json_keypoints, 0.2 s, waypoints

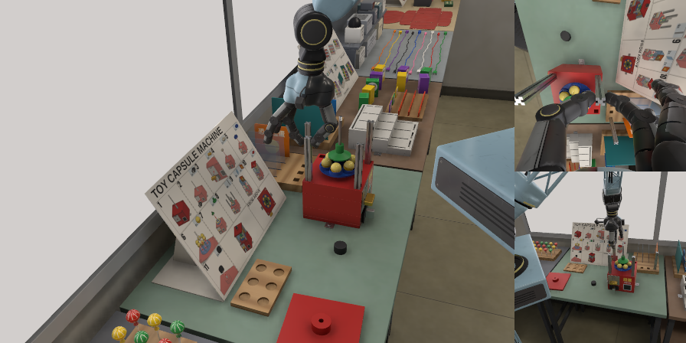R 610 254 243, 5 3 -100, 66 75 5, 13, tips 0 -20 175, 30 95 175, 0 17 178, -30 96 176. Camera -342 672 785, 82 -24 -52, -32 -94 -7
{"arm": {"points": [604.1, 250.4, 362.8, 599.4, 241.0, 242.1, 621.4, 266.1, 243.9], "thumb": [0.0, -19.9, 175.0], "index": [30.3, 95.3, 175.2], "middle": [0.0, 16.8, 178.3], "ring": [-30.3, 95.6, 176.2]}}

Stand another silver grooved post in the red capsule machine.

{"arm": {"points": [604.2, 250.5, 362.6, 596.1, 237.3, 241.6, 624.7, 269.9, 244.0], "thumb": [0.0, -26.9, 175.1], "index": [30.3, 106.4, 169.7], "middle": [0.0, 23.9, 177.3], "ring": [-30.3, 106.7, 170.2]}}
